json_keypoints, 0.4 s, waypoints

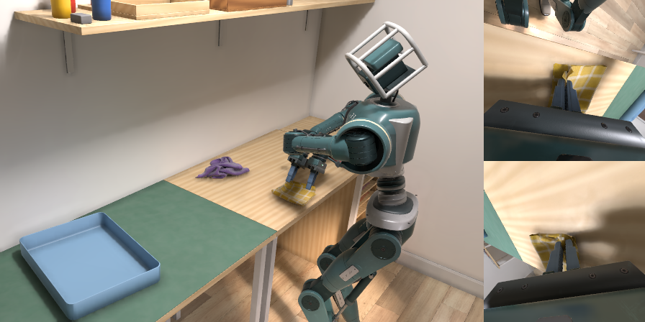R 378 -116 809, 13 56 -82, -15 -81 -57, 8. L 281 -97 810, 8 48 -87, 15 86 49, 2. Base. Camera -157 1657 1723, 36 -84 -41, -90 -42 6
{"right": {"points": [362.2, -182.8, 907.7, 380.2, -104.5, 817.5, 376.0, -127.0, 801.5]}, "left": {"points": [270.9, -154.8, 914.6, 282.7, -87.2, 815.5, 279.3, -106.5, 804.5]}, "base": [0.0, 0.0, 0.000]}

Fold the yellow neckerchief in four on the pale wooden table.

{"right": {"points": [363.4, -180.0, 909.4, 382.3, -96.1, 823.1, 376.1, -129.9, 799.1]}, "left": {"points": [270.7, -151.4, 916.6, 283.9, -77.2, 821.2, 278.0, -111.1, 802.1]}, "base": [0.0, -0.1, 0.000]}
